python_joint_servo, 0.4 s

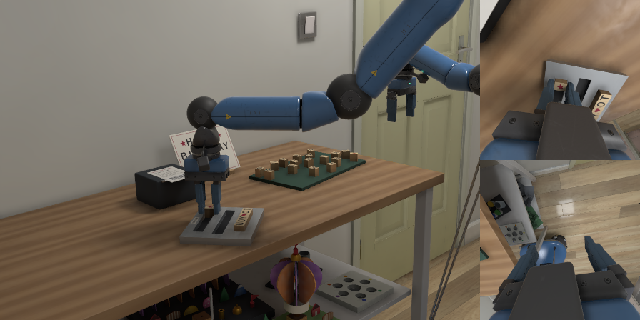R joints 9 21 89 0 -110 -9, 549 -291 98, 0 0 -100, 0 -100 0, 94. L joints 42 32 59 0 -91 -94, 486 577 31, 0 0 -100, -80 -61 0, 25. Torso joints 707. Base. Camera -536 1363 505, 73 -63 -27, -66 -75 -4
right.servo_j([0.160, 0.367, 1.557, 0.000, -1.924, -0.159])
right.gripper.move(0.094)
left.servo_j([0.725, 0.565, 1.026, -0.003, -1.589, -1.646])
left.gripper.move(0.025)
torso.move(0.707)
base.move(0.000, 0.000, 0.000)

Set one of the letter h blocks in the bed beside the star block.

right.servo_j([0.160, 0.367, 1.558, 0.000, -1.925, -0.160])
left.servo_j([0.725, 0.560, 1.080, -0.002, -1.639, -1.644])
left.gripper.move(0.036)
